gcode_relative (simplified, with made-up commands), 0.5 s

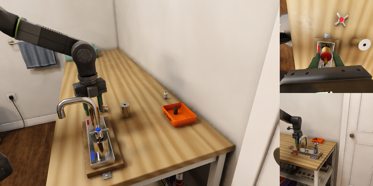R 424 -357 907, 0 0 -100, 88 -48 0, 43. Camera 22 -834 1262, 76 49 -44, 52 -85 -5

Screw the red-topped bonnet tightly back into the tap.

G91 G1 X-0.2 Y0.2 Z0.1 A0.1 B0.0 C60.8 S42.6
